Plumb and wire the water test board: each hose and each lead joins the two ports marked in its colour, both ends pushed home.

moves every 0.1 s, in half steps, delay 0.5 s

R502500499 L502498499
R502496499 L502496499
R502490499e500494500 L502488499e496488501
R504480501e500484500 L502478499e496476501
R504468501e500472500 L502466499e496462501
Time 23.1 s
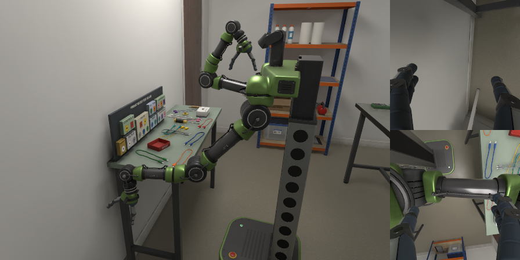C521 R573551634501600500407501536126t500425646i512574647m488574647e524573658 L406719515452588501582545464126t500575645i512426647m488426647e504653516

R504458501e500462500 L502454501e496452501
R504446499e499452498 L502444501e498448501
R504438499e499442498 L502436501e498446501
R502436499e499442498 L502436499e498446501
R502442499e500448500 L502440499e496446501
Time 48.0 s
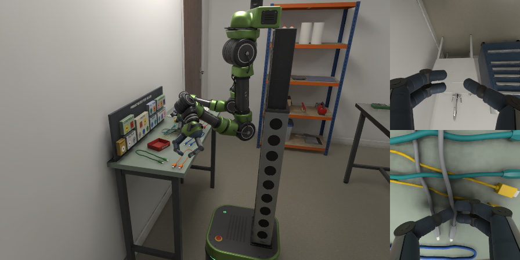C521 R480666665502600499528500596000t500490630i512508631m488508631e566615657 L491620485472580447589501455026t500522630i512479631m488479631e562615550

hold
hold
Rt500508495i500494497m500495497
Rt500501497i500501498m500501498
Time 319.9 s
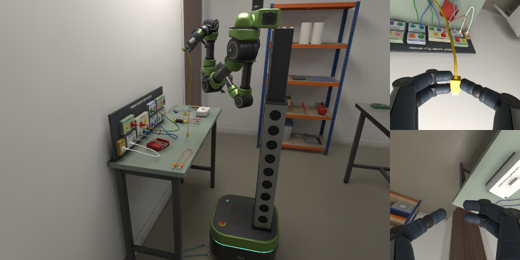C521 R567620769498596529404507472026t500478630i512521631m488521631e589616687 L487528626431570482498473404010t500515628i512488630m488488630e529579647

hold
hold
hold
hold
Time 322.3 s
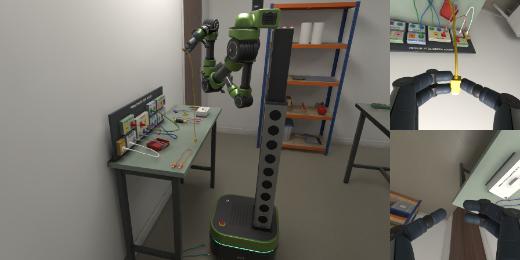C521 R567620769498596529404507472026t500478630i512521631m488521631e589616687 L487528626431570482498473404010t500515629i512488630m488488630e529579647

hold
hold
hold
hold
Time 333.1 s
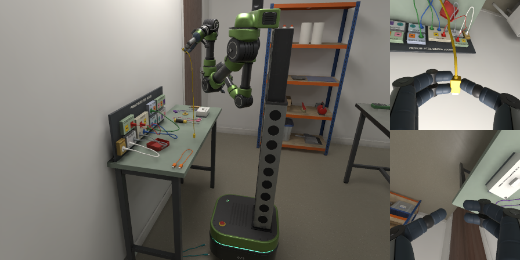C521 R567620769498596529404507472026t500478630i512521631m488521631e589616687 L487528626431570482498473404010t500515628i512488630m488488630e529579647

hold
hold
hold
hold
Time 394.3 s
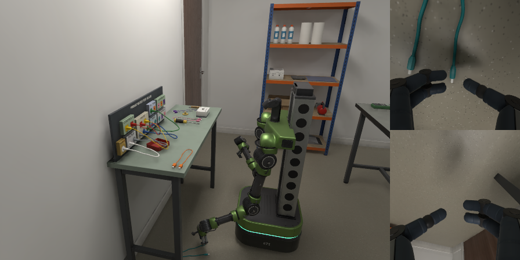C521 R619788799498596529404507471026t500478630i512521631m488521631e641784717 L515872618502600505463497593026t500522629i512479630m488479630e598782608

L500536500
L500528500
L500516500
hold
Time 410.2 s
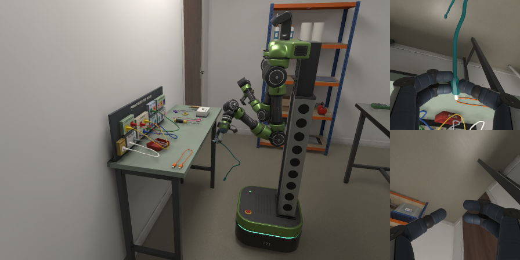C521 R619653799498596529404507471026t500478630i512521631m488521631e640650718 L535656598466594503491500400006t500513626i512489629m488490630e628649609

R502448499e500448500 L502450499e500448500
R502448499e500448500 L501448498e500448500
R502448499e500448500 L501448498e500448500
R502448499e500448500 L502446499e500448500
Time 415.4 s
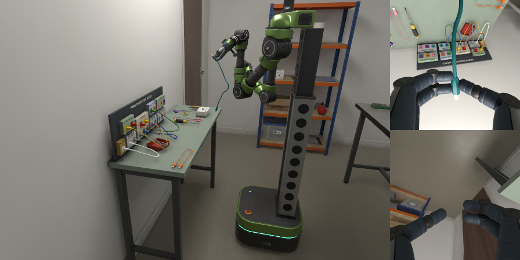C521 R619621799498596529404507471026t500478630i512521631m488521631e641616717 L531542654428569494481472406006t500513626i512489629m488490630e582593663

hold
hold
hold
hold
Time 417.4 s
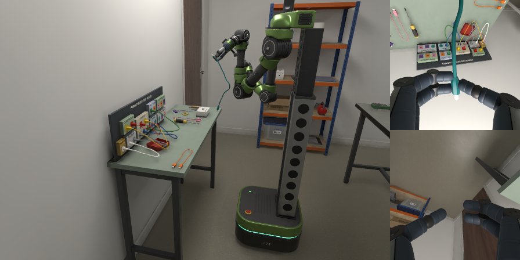C521 R619621799498596529404507471026t500478630i512521631m488521631e641616717 L532542653428569494481472406006t500513626i512489629m488490630e582593663

hold
B504500500
B514500500
B527500500
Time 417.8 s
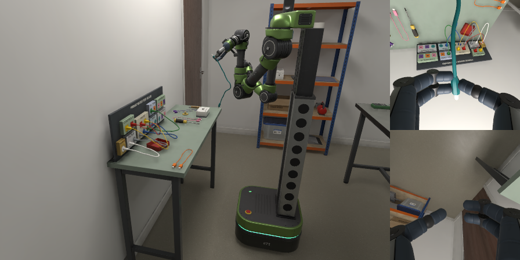C521 R619621799498596529404507471026t500478630i512521631m488521631e641616717 L532542653428569494481472406006t500513626i512489629m488490630e582593663

B538500500
B546499501
B551499501
L498500499 B551500501
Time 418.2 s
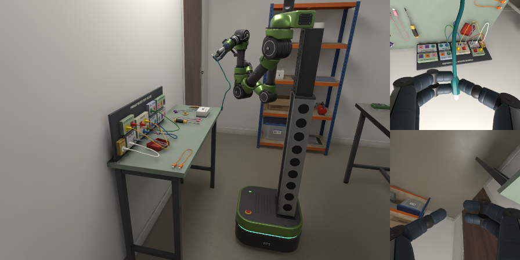C521 R618620800498596529404507471026t500478630i512521631m488521631e639616718 L531541653427569494481472406006t500513626i512489629m488490630e579593663

B547500500
B540500500
B532500500
B520500500
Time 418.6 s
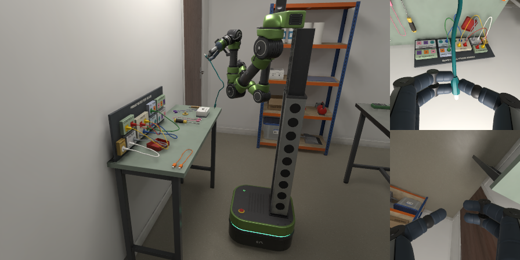C521 R600620804498596529404507471026t500478630i512521631m488521631e620616723 L514542658428569494481472406006t500513626i512489629m488490630e561593668

B508500500
hold
hold
B500500500
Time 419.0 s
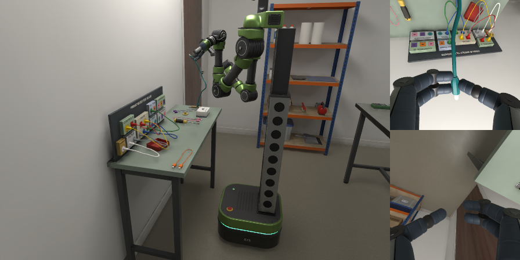C521 R580621809498596529405507471026t500478630i512521631m488521631e602616727 L494542663428569494481472406006t500513626i512489629m488490630e543593673

hold
hold
hold
hold
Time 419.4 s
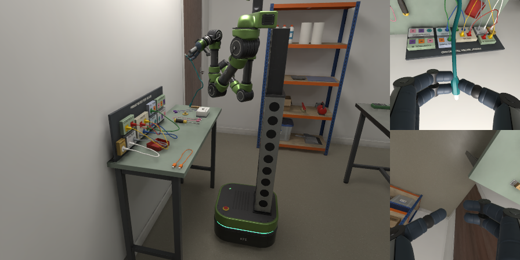C521 R577621810498596529404507471026t500478630i512521631m488521631e600616728 L491542664428569494481472406006t500513626i512489629m488490630e541593674

hold
L483498499505504503500
L452498506508508506500
L412500512513512509500
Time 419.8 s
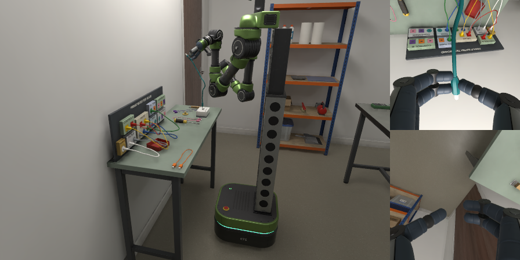C521 R577621810498596529405507471026t500478630i512521631m488521631e600616728 L491542664428569494481472406006t500513626i512489629m488490630e541593673

L382500517517514507500
L361504519516514504500
L354510521513510496500
L363536522504506484500
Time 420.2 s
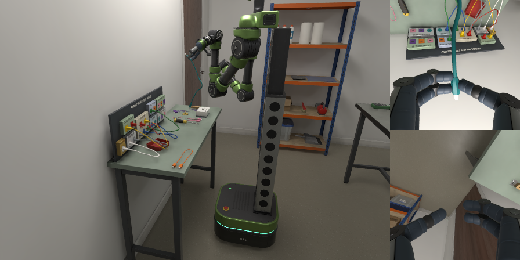C521 R578620810498596529404507471026t500478630i512521631m488521631e600616728 L489541664427568496480473406006t500513626i512489629m488490630e539593672

L382568519495504476500
L424606512489504470500
L466634504487506470500
L501650498487508470500
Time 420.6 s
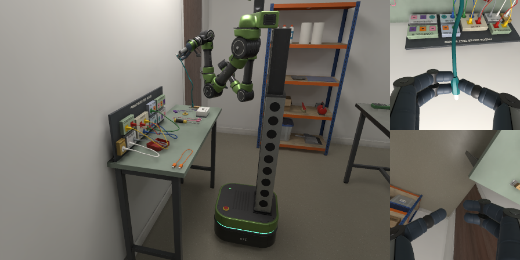C521 R577621810498596529405507471026t500478630i512521631m488521631e600616728 L472542667425566505475479405006t500513626i512489629m488490630e531592667

L521654494489508470500
L531652499491510469500
L535652506495512468500
L537652512497512468500
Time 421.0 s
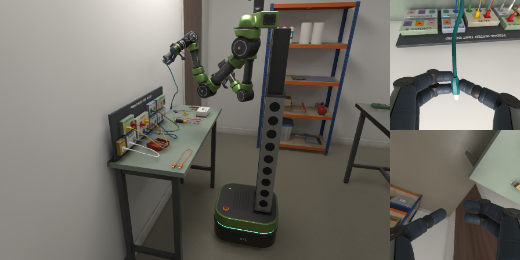C521 R577621810498596529405507471026t500478630i512521631m488521631e600616728 L451552671434575507470482406006t500513626i512489629m488490630e523591661

L538650514500510466500
L535650512500508465500
L530652510499504463500
L514652511499498463500
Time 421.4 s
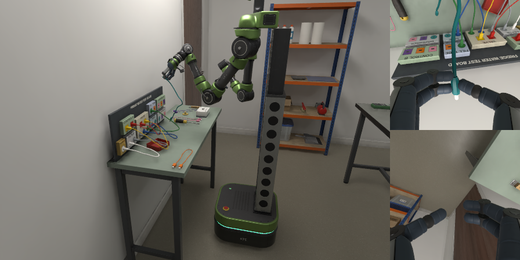C521 R578620810498596529404507471026t500478630i512521631m488521631e600616728 L453579671449586504462481409006t500513626i512489629m488490630e532601652

L491652513498492465500
L465648515498488473500
L444640515499488484500
L428624505500492492500
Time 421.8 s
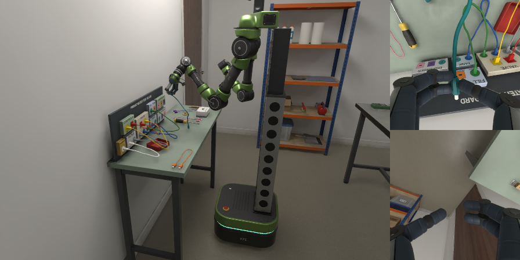C521 R578620810498596529404507471026t500478630i512521631m488521631e600616728 L459605674467594505454488412006t500513626i512489629m488490630e540607645

L423606494500496494500
L429574480
L441544472
L461518476
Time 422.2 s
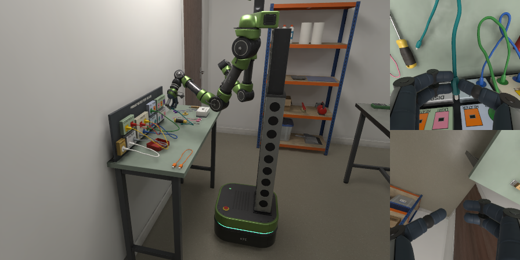C521 R578620810498596529404507471026t500478630i512521631m488521631e600616728 L458635677488599503456497410006t500513626i512489629m488490630e538606644

hold
hold
hold
L501498498
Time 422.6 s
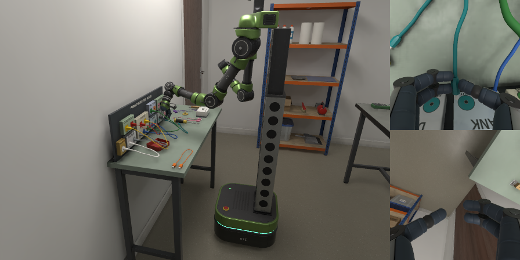C521 R577621810498596529405507471026t500478630i512521631m488521631e600616728 L447652676493600502458499409006t500513626i512489629m488490630e532603646

hold
hold
hold
L500498500
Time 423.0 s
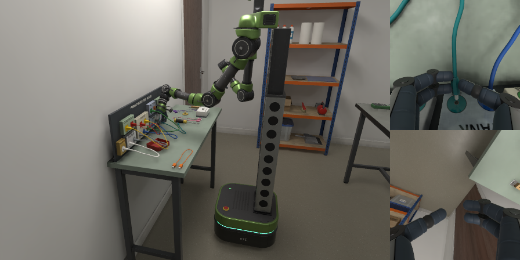C521 R578620810498596529404507471026t500478630i512521631m488521631e600616728 L442654673492600502458499409006t500513626i512489629m488490630e529601645

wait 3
L498498499
L494498500
L492500500500498500500
L492500502
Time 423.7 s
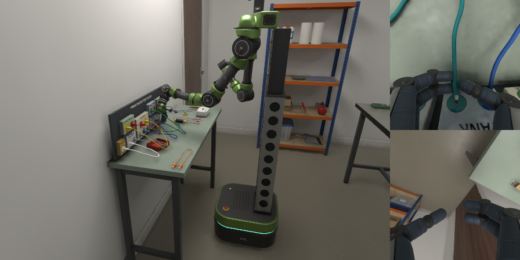C521 R578620810498596529404507471026t500478630i512521631m488521631e600616728 L441654673492600502458499409006t500513626i512489629m488490630e529601646

L492500502
L492498502
L490498501
L490498501
L488498502
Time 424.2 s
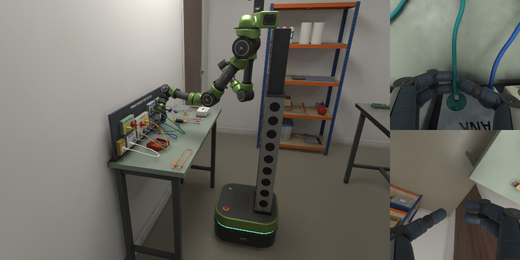C521 R578620810498596529404507471026t500478630i512521631m488521631e600616728 L440655674492600502459499409006t500513626i512489629m488490630e527600646

L486496502
L488496502500500500500
hold
hold
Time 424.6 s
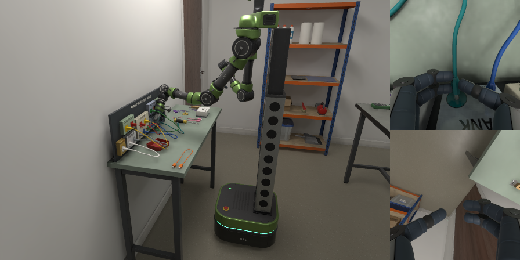C521 R578620810498596529404507471026t500478630i512521631m488521631e600616728 L438655674492600502459499409006t500513626i512489629m488490630e525599647

hold
hold
L487494504502500506500t500486491i500512493m500515491
L477490507503500510500t500482487i500515491m500518489
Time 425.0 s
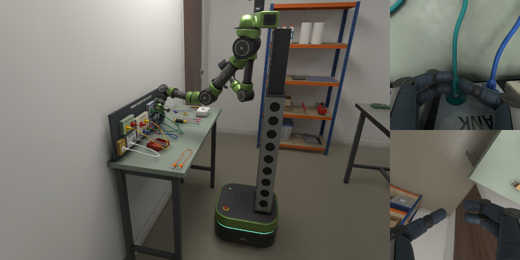C521 R578620810498596529404507471026t500478630i512521631m488521631e600616728 L437655675493600502459499409006t500513626i512489629m488490630e524598648

L471490509503500511500i500516490
L467488510503500510500t500482487m500519488
Lt500483488
hold
L489496503
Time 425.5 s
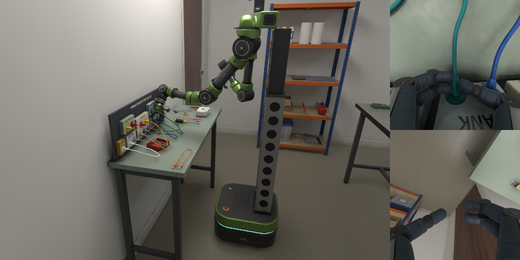C521 R578620810498596529404507471026t500478630i512521631m488521631e600616728 L437655675492600502459498409005t500512626i512489629m488490630e524598648

L500498500
L506498498
L508498498
L504498499
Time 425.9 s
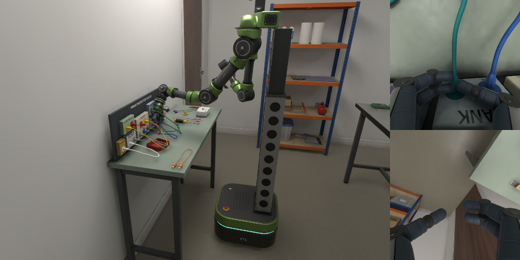C521 R578620810498596529404507471026t500478630i512521631m488521631e600616728 L435654675488599503459498409004t500510625i512489629m488490631e523597648

L498496501
hold
hold
hold
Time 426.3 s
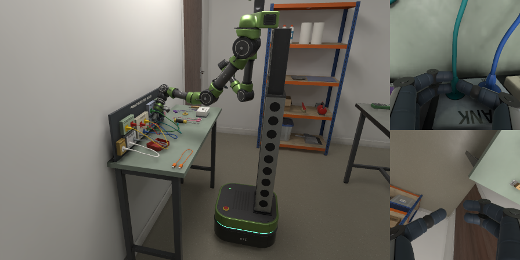C521 R577620810498596529404507471026t500478630i512521631m488521631e600616728 L435654675487599503459498409004t500510625i512489629m488490631e525599647

hold
L498498501t500486491i500514492m500517489
Lt500495497i500505496m500506494
L499498498t500507503i500494500m500494498
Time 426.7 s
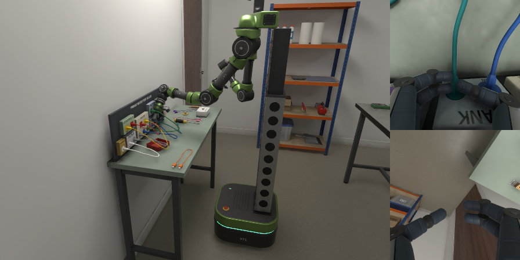C521 R578620810498596529404507471026t500478630i512521631m488521631e600616728 L435654675487599503459498409004t500510625i512489629m488490631e525599647

Lt500511504i500490501m500489499
L499498498t500512505i500490502m500488501
L503494497i500494501m500493501
L517488495t500503501
L533480490t500499500
L545470489i500501500
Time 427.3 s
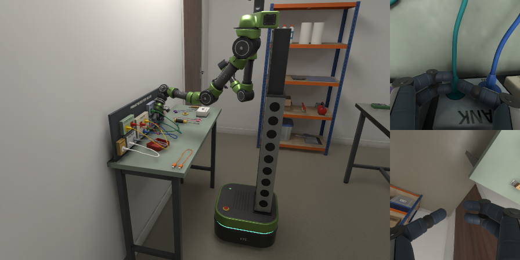C521 R578620810498596529404507471026t500478630i512521631m488521631e600616728 L435654675487599503459498409007t500512625i512487629m488489630e525599647

L553456490
L571432502
L586410514500504500500
L592402529499524498500
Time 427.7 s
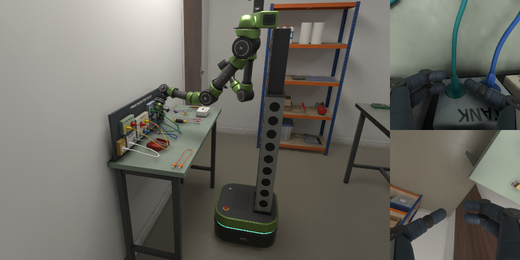C521 R577621810498596529404507471026t500478630i512521631m488521631e600616728 L435653675487599503459498409027t500523630i512479630m488479630e526599647

L587410541497548497500t500501500
L572432553494568495500
L552460564494580493500
L537494566494586493500
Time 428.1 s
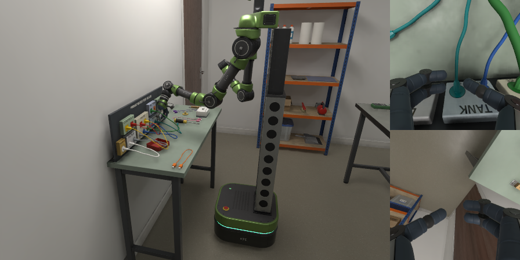C521 R578620810498596529404507471026t500478630i512521631m488521631e600616728 L446644674486599503459497409025t500522630i512479630m488479630e535605644

L528524565493588496500
L524552558493588498500
L524576553493584498500
L525600547496562499500
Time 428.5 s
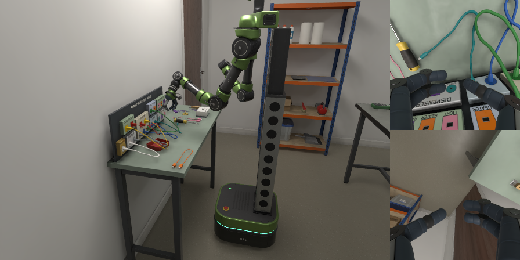C521 R578620810498596529404507471026t500478630i512521631m488521631e600616728 L460630682489599505434497425026t500522630i512479630m488479630e542608645

L525618543500538500500
L522612531
L513592517502506499500
L506556507
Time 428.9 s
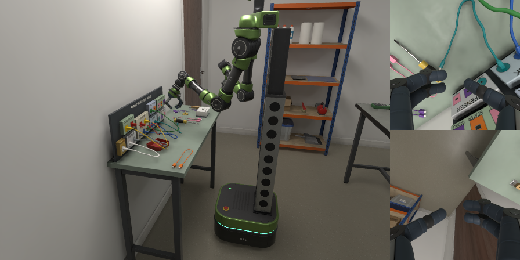C521 R577621810498596529405507471026t500478630i512521631m488521631e600616728 L465635693495600504405496468026t500522630i512479630m488479630e546609643

L504526501
hold
hold
hold
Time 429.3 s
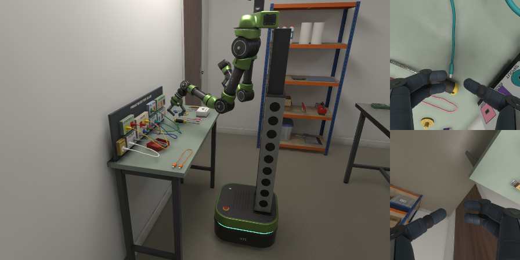C521 R578620810498596529404507471026t500478630i512521631m488521631e600616728 L468653701496600503401497490026t500522630i512479630m488479630e550611642

L500516500
L500534500501498502500
L500544500
L502546499
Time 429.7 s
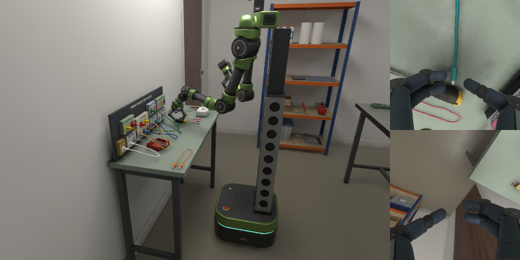C521 R578621810498596529404507471026t500478630i512521631m488521631e600616728 L469659701497600504401497490026t500522630i512479630m488479630e551611641

L501538498
L501528498
L501516498
hold
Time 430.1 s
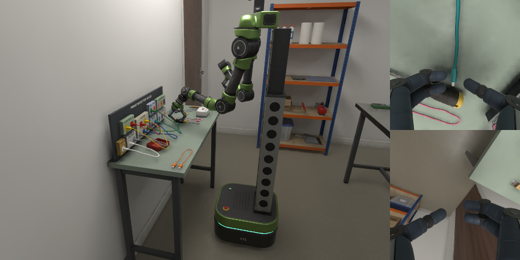C521 R578621810498596529404507471026t500478630i512521631m488521631e600616728 L469662702496600504401497490026t500522630i512479630m488479630e551611641

Li500499501
hold
hold
Lt500496500i500504501m500505500
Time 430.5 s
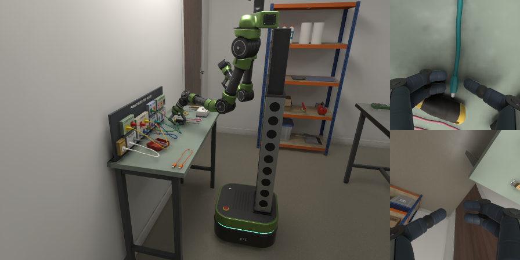C521 R578620810498596529404507471026t500478630i512521631m488521631e600616728 L469668702496600504401496490026t500522629i512479630m488479630e551611641

hold
Lt500496500i500504501m500505500
L503506497t500496501i500504501m500505500
Lt500496501i500504501m500505500
Lt500496501i500504501m500505500
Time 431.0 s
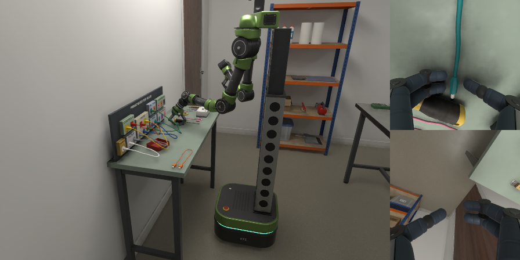C521 R578621810498596529404507471026t500478630i512521631m488521631e600616728 L469668702495600504401496489024t500521629i512480630m488479630e551611641

Lt500496501i500504501m500504500
Lt500499499i500501500m500501499
Lt500495497i500503498m500504497
Lt500489493i500508496m500510495
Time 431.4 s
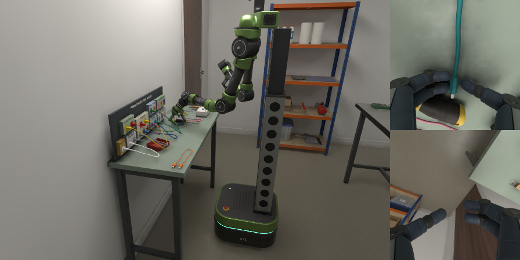C521 R578620810498596529404507471026t500478630i512521631m488521631e600616728 L469668702495600504401496489013t500516629i512486630m488486630e551611642

Lt500488493i500509496m500510495
hold
hold
hold
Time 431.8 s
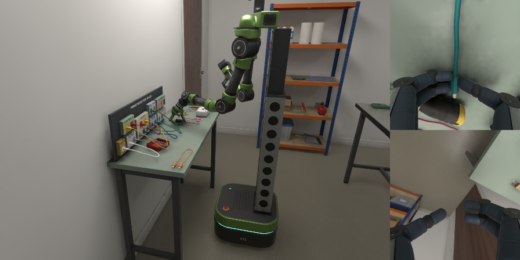C521 R578620810498596529404507471026t500478630i512521631m488521631e600616728 L468668702495600504401496490009t500514629i512488630m488488631e551611641

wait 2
L501496498
L501480498
L501450498
L501414498
L501410498
L503438497
